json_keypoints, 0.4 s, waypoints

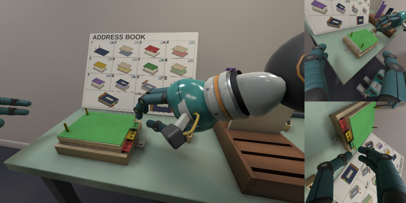R 414 45 81, 45 70 -56, 15 56 82, 13, tips 0 -16 145, 12 14 147, -12 15 147. L 362 315 107, 52 -73 -43, -71 -66 26, 126, tips 0 75 145, 12 -74 147, -12 -74 147. Base. Head 6 27. Camera 197 10 232, 89 10 -45, 11 -99 0
{"right": {"points": [360.0, -38.8, 148.2, 411.8, 35.4, 67.7, 416.7, 54.0, 94.8], "thumb": [0.0, -16.0, 145.0], "index": [11.5, 14.3, 146.7], "middle": [-11.5, 14.5, 146.5]}, "left": {"points": [299.8, 402.9, 158.9, 310.7, 266.7, 126.1, 413.9, 362.7, 87.5], "thumb": [0.0, 75.1, 145.4], "index": [11.5, -74.1, 146.5], "middle": [-11.5, -74.1, 146.5]}, "base": [0.0, 0.0, 0.000], "head": [0.111, 0.466]}

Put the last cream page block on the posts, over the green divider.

{"right": {"points": [361.1, -110.2, 188.9, 398.7, -28.8, 107.5, 390.7, -7.7, 131.5], "thumb": [0.0, -16.0, 144.9], "index": [11.5, 14.4, 146.6], "middle": [-11.5, 14.7, 146.5]}, "left": {"points": [299.7, 402.7, 158.7, 310.6, 266.6, 125.8, 413.8, 362.6, 87.1]}, "base": [-0.2, 0.0, 0.000]}
